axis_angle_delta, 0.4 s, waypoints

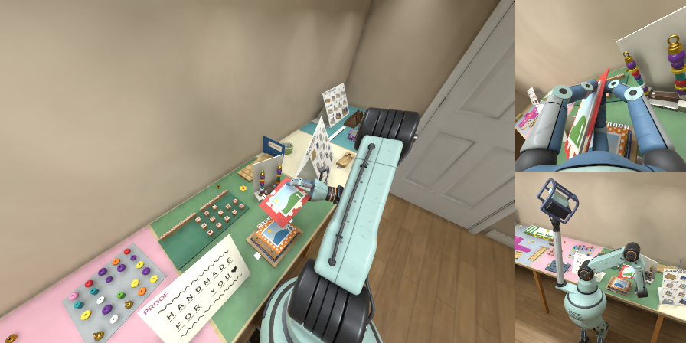R 272 -304 215, 90 43 0, 18 -38 -91, 1, tips 0 -11 147, 6 4 145, -6 4 145. Base. Camera 28 150 741, 51 -54 -67, -73 -69 0

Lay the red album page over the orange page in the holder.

position: -1.3 3.5 -8.5; rotation: 0.56 0.81 0.16 10.0; gripper: 0.1; thumb: 0.0 1.7 -1.0; index: -1.2 -1.2 -0.9; middle: 0.9 -1.3 -0.8
